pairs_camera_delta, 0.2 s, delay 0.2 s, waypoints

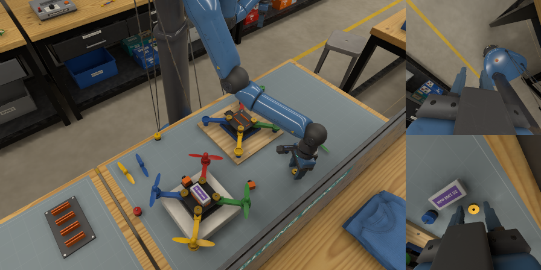R 356 137 1041, 0 62 79, 12 78 -61, 46. L 327 -639 1540, 0 62 78, -20 77 -61, 33. Base. Camera 1720, 0 -62 -78

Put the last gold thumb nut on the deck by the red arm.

R: position x=+0 y=+0 z=+0 rotation rx=-0.2 ry=+0.4 rz=+0.1 grip=-40 | L: position x=+0 y=+0 z=+0 | base forward=+0 left=+0 turn_left=+0.0
